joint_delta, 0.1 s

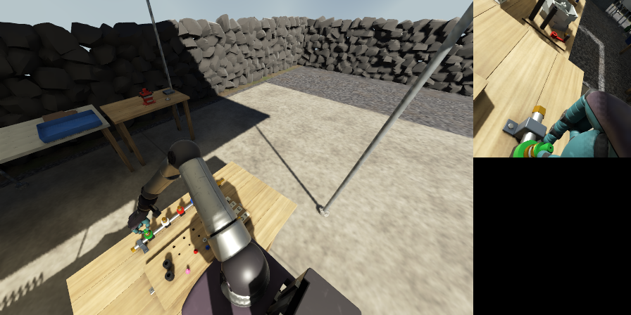R joints 12 66 27 82 23 35 -106, 564 169 85, 0 0 -100, 6 100 0, 1, tips 16 36 124, 16 58 126, 7 45 62, -10 43 56, -22 42 51. Torso joints 847. Base. Camera 1 94 887, 51 -53 -68, -72 -69 0

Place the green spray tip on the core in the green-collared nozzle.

R500501500499500500500499t500503499i500496499m500500500r500499500l501500501 B500500500
